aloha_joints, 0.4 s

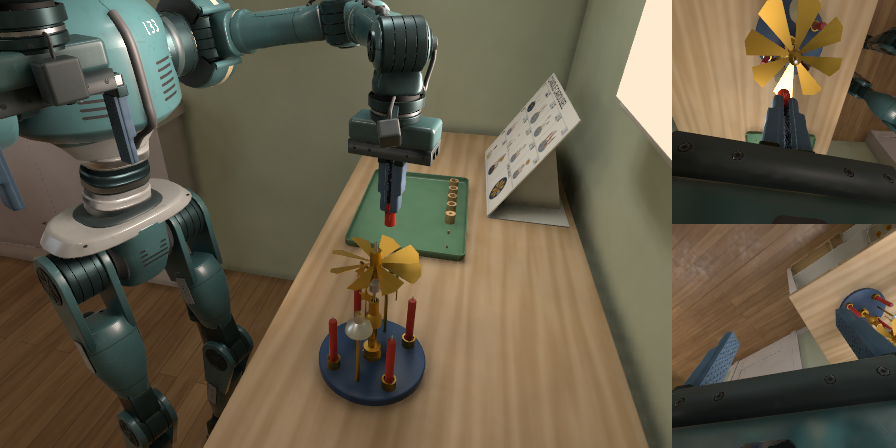R joints 128 56 -100 116 -61 100 -120, 362 -229 404, 0 0 -100, 0 100 0, 110. L joints 100 15 -95 65 99 -91 149, 562 78 286, 0 0 -100, -99 -17 0, 4. Torso joints 500. Base. Camera 815 -423 598, -48 70 -53, 83 56 -1
[1.738, 0.268, -1.664, 1.132, 1.734, -1.597, 2.598, 0.03, 2.239, 0.978, -1.752, 2.020, -1.073, 1.749, -2.088, 1.00, 0.500, 0.000, 0.000, 0.000]

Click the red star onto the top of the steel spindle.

[1.750, 0.152, -1.679, 1.034, 1.758, -1.587, 2.593, 0.00, 2.239, 0.978, -1.752, 2.020, -1.073, 1.748, -2.088, 1.00, 0.500, 0.000, 0.000, 0.000]
